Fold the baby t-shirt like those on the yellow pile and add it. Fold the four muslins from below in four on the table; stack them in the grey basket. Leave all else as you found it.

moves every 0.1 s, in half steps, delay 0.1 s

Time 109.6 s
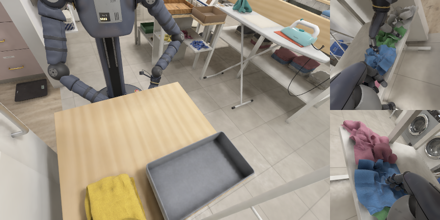C551 R467716384504600499594496466096t515487623i522607624m504607626r487607622l472602604e374634414 L492701433500600500523500597021t515478624i515428626m506456575r490460566l478461559e535623521

Rt500501500 Lt501528498i503475499m496452546r496466553l498486541
Lt501524497i505480497m498442533r497436546l493450543
Li505489497m500462513r499441521l493438523
Lm501480501r501471502l494455502
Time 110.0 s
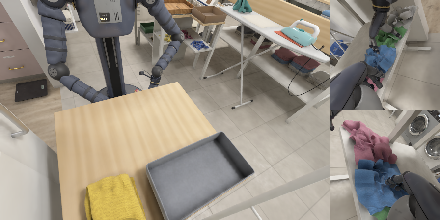C551 R467716384504600499594496466096t515488623i521606624m504607626r488607622l472604603e374634414 L492701433500600500523500597085t515507624i518399626m503415625r487428620l476445603e535623521

Lm501491499r501488498l499480493
Lm500494499r500495499l500492496
hold
hold
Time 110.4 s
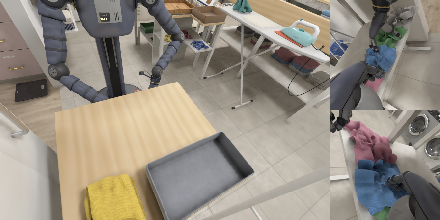C551 R467716384504600499594496466096t515488623i521606624m504607626r488607622l472604603e374634414 L492701433500600500523500597096t515512623i521397625m504394625r488394622l472400604e535623521

Ll500498499
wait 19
R502500500500498500500t500512502i500490501m500494500r500494500l500495503 Lt499489501i500504500m500506500r500506500l500504502
R504502499500496500500t500518502i500484502m500488500r500488500l501491505 Lt499483501i500510500m500512500r500512500l501509505
R504504499500496500500t500516501i500486501m500489500r500488500l501490505 Lt500485501m500512500r500511500
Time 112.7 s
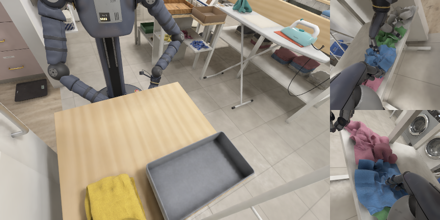C551 R467717384504600499594496467096t515491623i521603625m504605626r488605622l472602603e374634413 L492701433500600500523500597096t515510624i521399626m504395625r488395622l472397603e535623521

R504504501500496500500t500512500i500489500m500489500r500488500l501491504 Lt500487500i500506498m500512500r500511500l500506503
R504502501500494500500t500512500i500491500m500489500r500488500l500490502 Lt500486500i500508499m500512500r500512500l500508503
R504502501500494502500t500513500i500491500m500488500r500488500l500488501 Lt500487500i500512500m500512500r500512500l500509502
R502502500500496502500t500511500i500490500m500488500r500488500l500488500 Lt500489500i500513500m500512500r500512500l500511501
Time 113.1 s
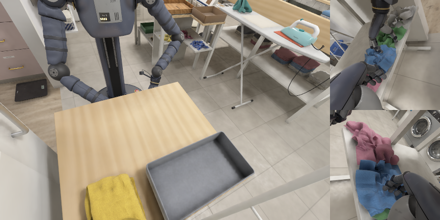C551 R468717384504600499595496470062t515510625i521585626m504590626r488589622l473589609e376633412 L492701433500600500523500597064t515490624i521411625m504412625r488411622l472407608e535623521

R504504501500496500500t500503500i500490500m500488500r500488500l500491500 Lt500498500i500512500m500512500r500512500l500513500
R504504501500496500500t500502500i500494500m500495500r500495500 Lt500499500i500505500m500505500r500505500l500510500
R504502499500496500500t500502500i500497500m500495500r500496500 Lt500498500i500504500m500504500r500504500
R504502499500494500500t500506499i500495499m500498499
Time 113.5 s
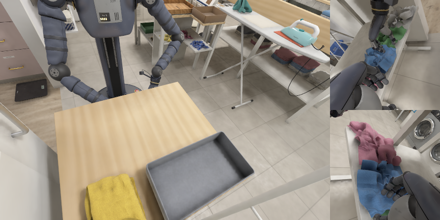C551 R469718384503600499596497473040t515519625i521573626m504576626r488575622l473576609e377633410 L492701433500600500523500597041t515482624i521425625m504426625r488425622l472423609e535623521

R504502501500494500500t500502500i500499500m500497500 Ll500501500
R504504501500496500500 Lt501489498i500507499m500504499
R504504499500496502500i500502500 Lt500497500i500501500m500501500
R504502499500494502500t500499500 Lt500502500m500499500
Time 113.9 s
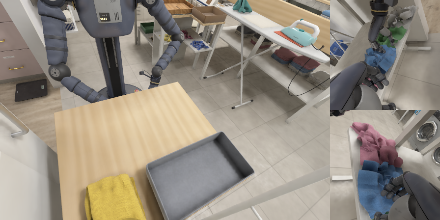C551 R470719384503600499597497477035t515522624i521571626m504573625r488573622l473575609e379632409 L492701433500600500523500597034t515477624i521429625m504428625r488427622l472425609e535623521

R504502499
R502504502500496500500
R504502501500494500500
R504502499
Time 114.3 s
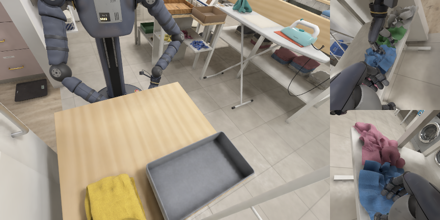C551 R471719384502600499598498480036t515521624i521572625m504572626r488573622l473575609e381631407 L492701433500600500523500597036t515479624i521428625m504428625r488427622l472425609e535623521

R504504499500496500500
R502504502500494500500
R504502501
R502502500500498500500
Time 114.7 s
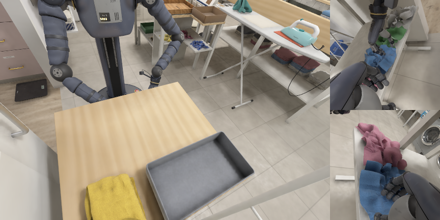C551 R471720384502600499599498484036t515521624i521572625m504572626r488573622l473575609e383630406 L492701433500600500523500597036t515479624i521428625m504427625r488427622l472425609e535623521

R502500500
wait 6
L500500502
hold
hold
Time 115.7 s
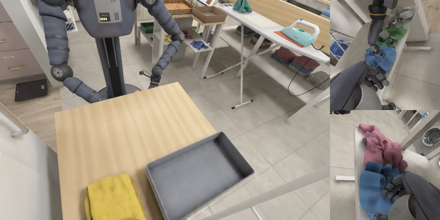C551 R472720384502600500599498485036t515521624i521572625m504572626r488573622l473575609e383629406 L492701433500600500523500597036t515479624i521428625m504427625r488427622l472425609e535623521

hold
R498504500
R498508500
R500512502
R502512500
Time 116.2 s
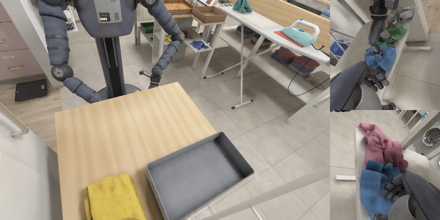C551 R472721384502600500599498485036t515521624i521572625m504572626r488573622l473575609e384630406 L493701433500600500523500597036t515479624i521428625m504427625r488427622l472425609e535623521

R500514498
R500514500
R500516502
R500516500
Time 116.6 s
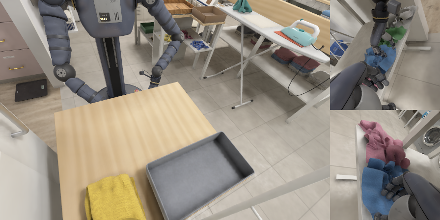C551 R472724384502600500599498485036t515521624i521572625m504572626r488573622l473575609e386630407 L493701433500600500523500597036t515479624i521428625m504427625r488427622l472425609e535623521

R500512500
R500508500
hold
hold
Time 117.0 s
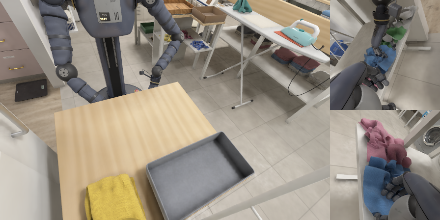C551 R472726384502600500599498485037t515520624i521572625m504572626r488573622l473575609e388630408 L492701433500600500523500597036t515479624i521428625m504427625r488427622l472425609e535623521

R498508502t499505500i500496500m500495500r500496500l500496500
R500508502i500495500r500495500
R502508502t500501500i500495500m500494500r500495500l500495500
R502508502i500495500m500494500r500495500l500495500
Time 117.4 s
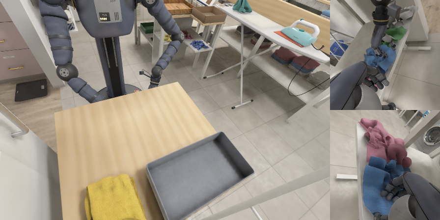C551 R472726384501600500599499485032t515521625i521568625m504568626r488569622l473572609e389630408 L492701433500600500523500597036t515479624i521428625m504427625r488427622l472425609e535623521

R502508502i500495500m500494500r500495500l500495500
R502508502i500495500m500494500r500495500l500495500 L500500498
Rt500502500i500494500m500494500r500495500l500495500
R502508502i500494500m500494500r500495500l500495500
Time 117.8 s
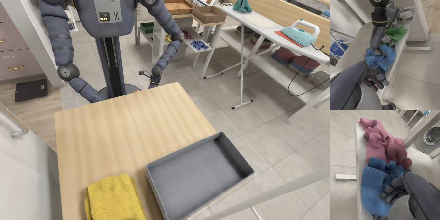C551 R473726383501600500599499485029t516517625i521562626m504561626r488563622l472565609e390630408 L492701433500600500523500597036t515479624i521428625m504427625r488427622l472425609e535623521

R502508502i500494500m500494500r500495500l500494500
R503508504i500494500m500494500r500495500l500494500
R503508504i500494500m500494500r500495500l500494500
Ri500494500m500494500r500495500l500494500
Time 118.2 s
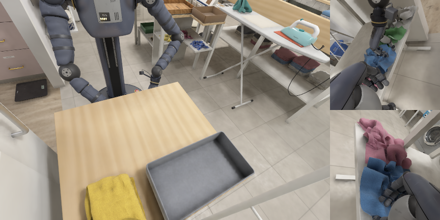C551 R475726383501600500599499485023t515515625i521555626m504553626r488556622l472558609e392630408 L492701433500600500523500597036t515479624i521428625m504427625r488427622l472425609e534623521

R498508502i500493499m500495500r500494500l500494500
Rt501514498m500498498r500493500l501494500
Rt502531493i499488494m500495496
Rt504544485i498482491m501491494
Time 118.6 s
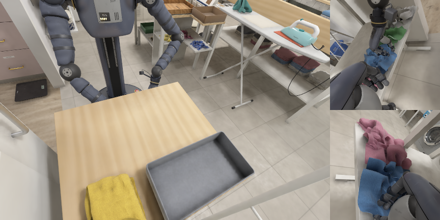C551 R475726383501600499599499485010t515521624i521546624m504547624r488549622l472551610e392630408 L492701433500600500523500597036t515479624i521428625m504427625r488427622l472425609e534623521

Rt505539483i498483490m501489495
R498504502t505537483i497482490
Rt505537483i497480489
Rt505538482
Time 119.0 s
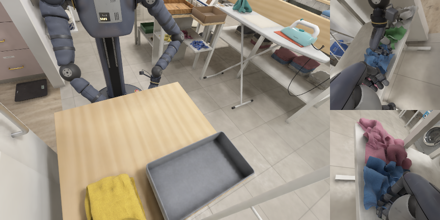C551 R475726383502600499599498485000t516532623i521546624m504544623r488547622l473549610e392630408 L492701433500600500523500597036t515479624i521428625m504427625r488427622l472425609e535623521

hold
R496498503
R495484503t504538481
R491468504
R487454505500500500500
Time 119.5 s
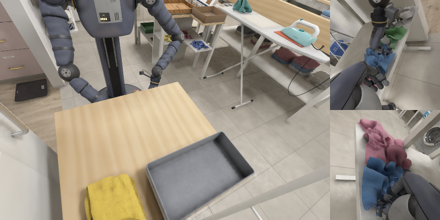C551 R474725384502600500599498485000t516533623i521546624m504544624r488547622l473549610e390630407 L492701433500600500523500597036t515479624i521428625m504427625r488427622l472425609e535623521

R477454507
R469462510500502502500
R462470514500504502500
R455472519502504502500
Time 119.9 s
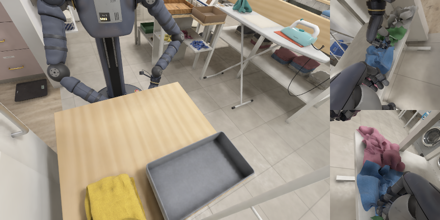C551 R470716385501600499599499485000t516534623i521546624m504544624r488547622l473549610e378629405 L492701433500600500523500597036t515479624i521428625m504427625r488427622l472425609e535623521

R448476523502504502500
R443482522500504502500
R443490522500504500500
R445496520500504500500e445492509
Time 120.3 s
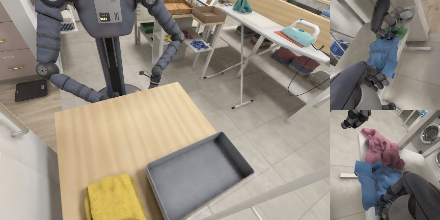C551 R459711389500600500598500481000t516534623i521547624m504544624r488547622l473549610e364629407 L492701433500600500523500597036t515479624i521428625m504427625r488427622l472425609e535623521

R446498517e451490508
R446500515500502500500
R446500513500504500500
R444500514
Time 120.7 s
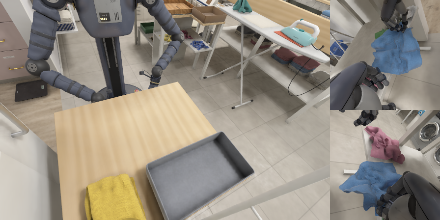C551 R447710393500600500598500479000t516534623i521547624m504544624r488547622l473549610e353627410 L492701433500600500523500597036t515479624i521428625m504427625r488427622l472425609e535623521

R451502512502502500500
R463502508
R478500502500502502500
R490500502
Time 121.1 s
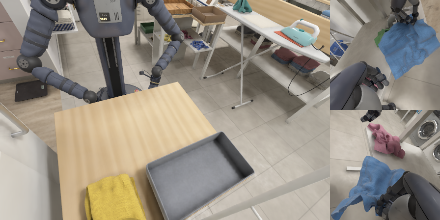C551 R437710395500600500597500477000t516534623i521547624m504544624r488547622l473549610e344625413 L492701433500600500523500597036t515479624i521428625m504427625r488427622l472425609e535623521

hold
R500500500
hold
hold
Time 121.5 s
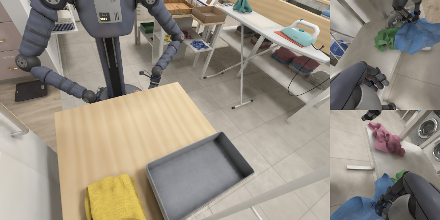C551 R435710395500600500597500477000t516534623i521547624m504544624r488547622l473549610e343625413 L492701433500600500523500597036t515479624i521428625m504427625r488427622l472425609e535623521

hold
hold
hold
hold
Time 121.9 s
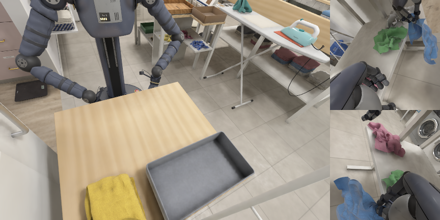C551 R436710395500600500597500477000t516534623i521547624m504544624r488547622l473549610e343625413 L492701433500600500523500597036t515479624i521428625m504427625r488427622l472425609e535623521

hold
hold
hold
hold
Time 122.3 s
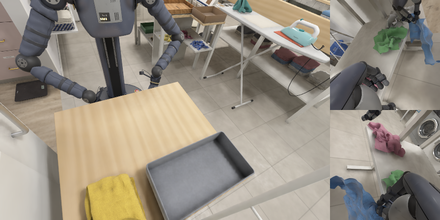C551 R436710395500600500597500477000t516534623i521547624m504544624r488547622l473549610e343625413 L492701433500600500523500597036t515479624i521428625m504427625r488427622l472425609e535623521

hold
hold
hold
hold
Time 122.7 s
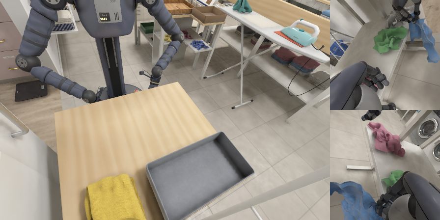C551 R436710395500600500597500477000t516534623i521547625m504544624r488547622l473549610e343625413 L492701433500600500523500597036t515479624i521428625m504427625r488427622l472425609e535623521

hold
hold
hold
hold
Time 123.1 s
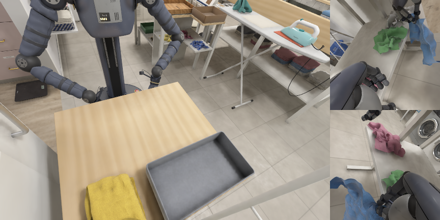C551 R436710395500600500597500477000t516534623i521547625m504544624r488547622l473549610e343625413 L492701433500600500523500597036t515479624i521428625m504427625r488427622l472425609e535623521

hold
hold
hold
hold
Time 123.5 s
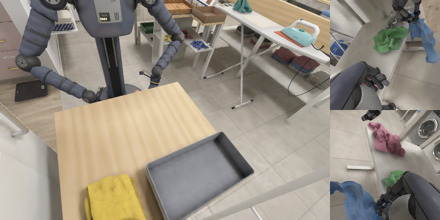C551 R436710395500600500597500477000t516534623i521547625m504544624r488547622l473549610e343625413 L492701433500600500523500597036t515479624i521428625m504427625r488427622l472425609e535623521

hold
hold
hold
hold
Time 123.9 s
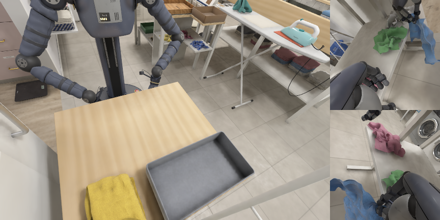C551 R436710395500600500597500477000t516534623i521547625m504544624r488547622l473549610e343625413 L492701433500600500523500597036t515479624i521428625m504427625r488427622l472425609e535623521

hold
hold
hold
hold
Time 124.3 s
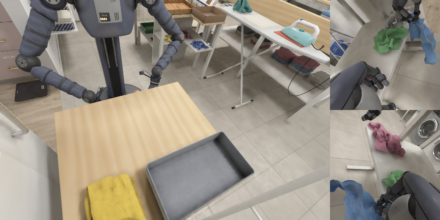C551 R436710395500600500597500477000t516534623i521547625m504544624r488547622l473549610e343625413 L492701433500600500523500597036t515479624i521428625m504427625r488427622l472425609e535623521

hold
hold
hold
hold
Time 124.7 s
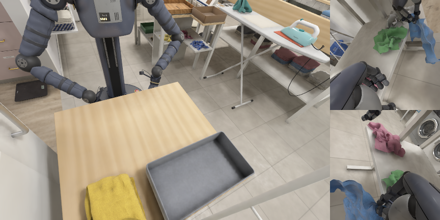C551 R436710395500600500597500477000t516534623i521547625m504544624r488547622l473549610e343625413 L492701433500600500523500597036t515479624i521428625m504427625r488427622l472425609e535623521

hold
hold
hold
hold
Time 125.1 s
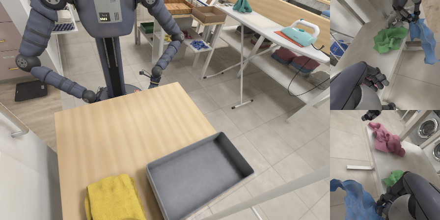C551 R436710395500600500597500477000t516534623i521547625m504544624r488547622l473549610e343625413 L492701433500600500523500597036t515479624i521428625m504427625r488427622l472425609e535623521

hold
hold
hold
hold
